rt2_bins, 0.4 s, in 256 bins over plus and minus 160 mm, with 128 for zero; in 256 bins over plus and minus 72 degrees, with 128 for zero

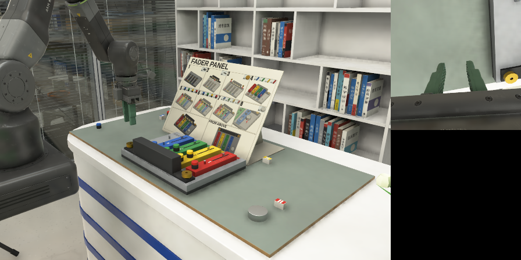R 459 108 96, 0 -1 -100, -13 -99 1, 34. Base. Camera -120 -880 465, 62 70 -34, 75 -67 -1

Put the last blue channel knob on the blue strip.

0 123 218 120 129 128 134 176 128 128 128
